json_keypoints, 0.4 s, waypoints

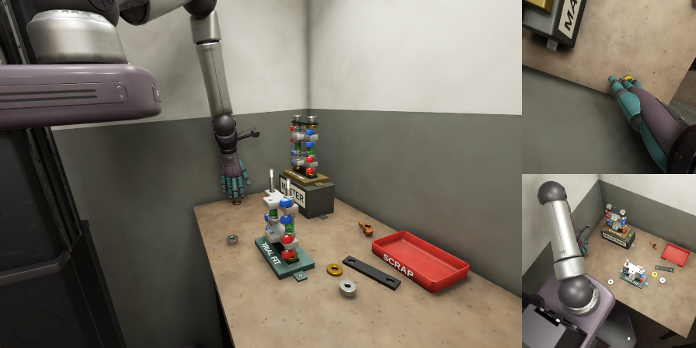R 390 371 86, 26 76 -59, -14 -57 -81, 32, tips 55 104 75, 26 144 97, 3 158 92, -17 142 101, -39 120 89. Base. Camera 165 -512 372, 33 89 -30, 93 -36 -6
{"arm": {"points": [358.4, 279.7, 156.5, 393.7, 386.4, 106.8, 386.2, 356.3, 64.5], "thumb": [55.3, 103.6, 74.7], "index": [26.5, 143.7, 96.9], "middle": [3.1, 158.3, 92.2], "ring": [-17.1, 142.0, 101.3], "little": [-39.2, 120.3, 88.5]}, "base": [0.0, 0.0, 0.000]}

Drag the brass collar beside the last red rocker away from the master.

{"arm": {"points": [361.2, 280.2, 175.3, 396.6, 386.2, 124.8, 389.3, 357.0, 83.9], "middle": [4.3, 154.0, 101.0], "ring": [-17.3, 145.0, 97.3], "little": [-39.6, 122.9, 84.9]}, "base": [-0.2, -0.4, 0.000]}
